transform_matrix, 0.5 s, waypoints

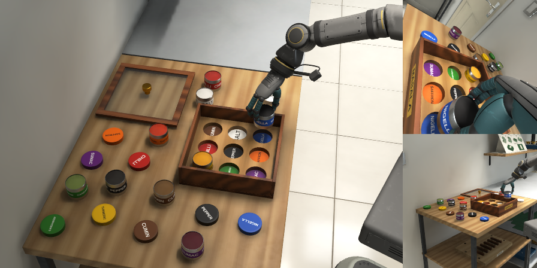R 518 39 935, 0 0 -100, 40 92 0, 45, tips 13 10 104, 18 68 105, 3 67 105. Base. Camera 97 966 1887, 39 -58 -72, -83 -55 -1
matrix: -0.918 0.396 0.000 0.518 0.396 0.918 0.004 0.039 0.001 0.004 -1.000 0.935; gripper: 0.045; thumb: 0.013 0.010 0.104; index: 0.018 0.068 0.105; middle: 0.003 0.067 0.105
base: 0.000 0.000 0.000

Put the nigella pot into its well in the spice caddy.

matrix: -0.918 0.396 0.003 0.516 0.396 0.918 0.000 0.039 -0.002 0.001 -1.000 0.908; gripper: 0.030; thumb: 0.013 0.032 0.100; index: 0.017 0.053 0.103; middle: 0.003 0.060 0.104
